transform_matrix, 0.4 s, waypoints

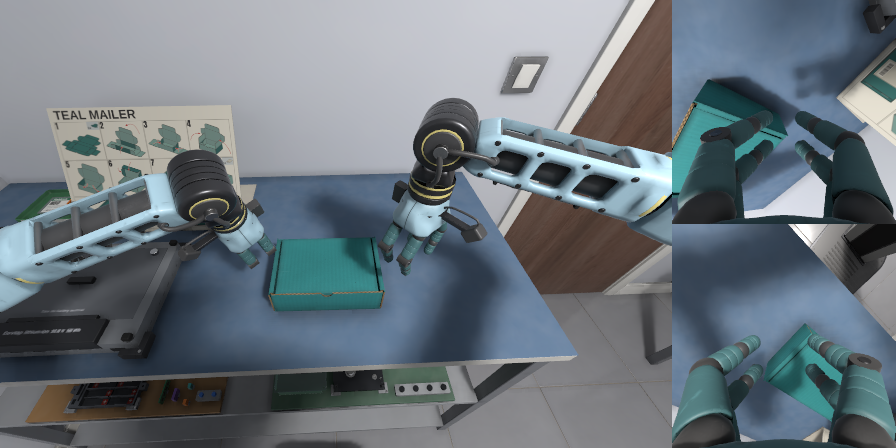R 444 -130 999, 1 1 -100, -67 74 0, 49, tips 18 -32 131, 19 33 131, -19 33 131, -19 -32 131. L 490 161 966, 38 -1 -92, 71 64 29, 23, tips 18 19 131, 19 -20 131, -19 -20 131, -19 20 131. Base. Head 0 45. Camera 135 0 1377, 71 0 -71, 0 -100 0
right matrix: -0.738 -0.674 0.012 0.444 -0.674 0.738 0.006 -0.130 -0.013 -0.003 -1.000 0.999; gripper: 0.049; thumb: 0.018 -0.032 0.131; index: 0.019 0.033 0.131; middle: -0.019 0.033 0.131; ring: -0.019 -0.032 0.131
left matrix: -0.588 0.713 0.381 0.490 0.769 0.639 -0.007 0.161 -0.249 0.289 -0.924 0.966; gripper: 0.023; thumb: 0.018 0.019 0.131; index: 0.019 -0.020 0.131; middle: -0.019 -0.020 0.131; ring: -0.019 0.020 0.131
base: 0.000 0.000 0.000
head: -0.001 0.784

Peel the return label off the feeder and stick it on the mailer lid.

right matrix: -0.739 -0.674 -0.003 0.444 -0.674 0.739 -0.002 -0.132 0.003 0.000 -1.000 1.002; gripper: 0.048; index: 0.019 0.032 0.131; middle: -0.019 0.032 0.131
left matrix: -0.348 0.717 0.604 0.557 0.895 0.446 -0.015 0.216 -0.280 0.535 -0.797 0.975; thumb: 0.018 0.019 0.132
head: -0.003 0.783
